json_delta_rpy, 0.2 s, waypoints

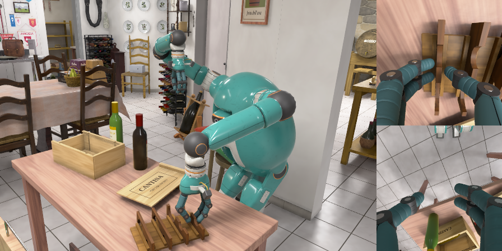R 329 -120 1129, 0 0 -100, -1 100 0, 45, tips 0 -32 146, 12 30 147, -12 30 147. L 540 502 882, 1 -1 -100, 100 -2 1, 14, tips 0 16 145, 12 -15 147, -12 -15 147. Base. Camera 898 1199 1441, -41 -85 -33, -91 42 3

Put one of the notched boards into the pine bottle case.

{"right": {"position": {"x": 0.4, "y": 0.8, "z": -0.4}, "rotation": {"roll": 0.2, "pitch": -0.2, "yaw": -0.5}, "grip": 0.36, "thumb": {"thumb_x": 0.0, "thumb_y": -0.5, "thumb_z": -0.3}, "index": {"index_x": 0.0, "index_y": -0.6, "index_z": -0.7}, "middle": {"middle_x": 0.0, "middle_y": -0.6, "middle_z": -0.7}}, "left": {"position": {"x": -0.1, "y": 0.2, "z": 0.2}, "rotation": {"roll": -0.6, "pitch": -0.1, "yaw": -0.5}, "thumb": {"thumb_x": 0.0, "thumb_y": -1.9, "thumb_z": 0.0}, "index": {"index_x": 0.0, "index_y": 1.8, "index_z": 0.1}, "middle": {"middle_x": 0.0, "middle_y": 1.8, "middle_z": 0.1}}}
